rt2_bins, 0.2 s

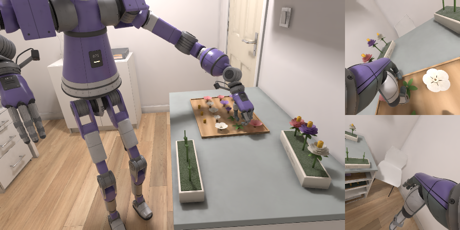R 379 -302 273, 0 0 -100, 100 0 0, 96, tips 15 -12 123, 21 106 124, 4 106 125, -13 107 122. L 501 427 35, 0 0 -100, -96 29 0, 11, tips 17 -29 106, 18 -66 108, 6 -43 74, -10 -40 66. Base. Camera 994 -301 542, -72 52 -47, 61 79 -6

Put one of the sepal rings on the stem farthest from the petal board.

0 128 128 128 128 128 128 0 128 128 128 128 128 128 128 128 128 128 128 128 128 128 124 128 128 128 226 128 128 128 128 128 128 128 128 128 128 128 128 128 128 128
